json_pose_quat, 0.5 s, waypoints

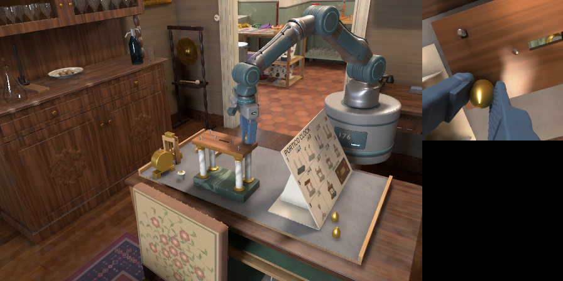R 660 -269 237, 0 0 -100, -56 -83 0, 24. Base. Camera 1617 285 796, -71 -54 -45, -58 81 -6
{"arm": {"position": [0.660, -0.269, 0.237], "rotation": [0.001, -0.955, 0.295, -0.001], "gripper": 0.024}, "base": [0.000, 0.000, 0.000]}

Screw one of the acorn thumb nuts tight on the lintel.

{"arm": {"position": [0.657, -0.264, 0.237], "rotation": [0.001, -0.850, 0.526, -0.001], "gripper": 0.013}}
